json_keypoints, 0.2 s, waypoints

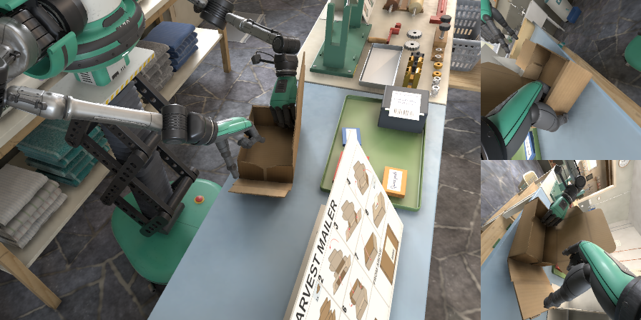R 503 -161 140, 47 3 -88, 20 97 14, 70, tips 15 -12 123, 15 102 125, 6 44 74, -10 40 66, -22 39 60. L 508 107 19, 28 2 -96, 6 100 3, 9, tips 15 -35 124, 20 -60 124, 4 -57 125, -12 -60 121, -27 -58 109. Base. Camera 778 -721 784, -32 61 -73, 92 39 -9
{"right": {"points": [446.2, -165.2, 245.7, 493.9, -205.0, 133.6, 511.9, -117.5, 146.5], "thumb": [15.3, -12.4, 122.7], "index": [15.0, 101.9, 124.9], "middle": [6.3, 43.8, 73.8], "ring": [-9.8, 39.9, 66.1], "little": [-21.5, 39.3, 59.5]}, "left": {"points": [474.6, 105.1, 134.5, 508.7, 121.2, 19.7, 507.0, 92.7, 18.7], "thumb": [15.1, -35.3, 123.7], "index": [20.4, -60.4, 124.5], "middle": [4.0, -57.4, 124.9], "ring": [-12.3, -60.2, 121.1], "little": [-27.3, -57.7, 109.0]}, "base": [0.0, 0.0, 0.000]}

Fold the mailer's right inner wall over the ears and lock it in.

{"right": {"points": [452.2, -171.6, 254.5, 487.1, -210.8, 137.6, 510.9, -124.9, 150.6], "thumb": [15.4, -12.5, 122.6], "index": [15.8, 105.6, 123.7], "middle": [6.3, 43.8, 73.9], "ring": [-9.8, 40.0, 66.3], "little": [-21.3, 39.5, 59.5]}, "left": {"points": [475.2, 106.1, 129.8, 509.4, 123.6, 15.2, 507.6, 93.8, 14.0], "thumb": [15.2, -34.9, 123.7], "index": [20.6, -62.6, 125.4], "middle": [4.0, -58.4, 124.9], "ring": [-12.3, -60.3, 121.1], "little": [-27.4, -57.6, 109.0]}, "base": [0.1, 0.0, 0.000]}
